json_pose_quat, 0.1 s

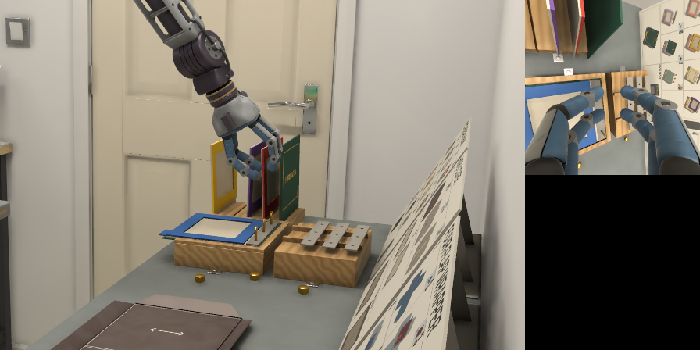R 612 -532 996, 24 -47 -85, -5 -88 48, 22, tips 18 -19 147, 18 19 146, -18 19 146, -18 -19 147. Camera -889 -939 1304, 94 26 -21, 27 -96 4
{"arm": {"position": [0.612, -0.532, 0.996], "rotation": [0.247, 0.961, 0.005, 0.121], "gripper": 0.022, "thumb": [0.018, -0.019, 0.147], "index": [0.018, 0.019, 0.146], "middle": [-0.018, 0.019, 0.146], "ring": [-0.018, -0.019, 0.147]}}

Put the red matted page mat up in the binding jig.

{"arm": {"position": [0.628, -0.525, 1.012], "rotation": [0.252, 0.933, 0.006, 0.257], "index": [0.018, 0.019, 0.147]}}
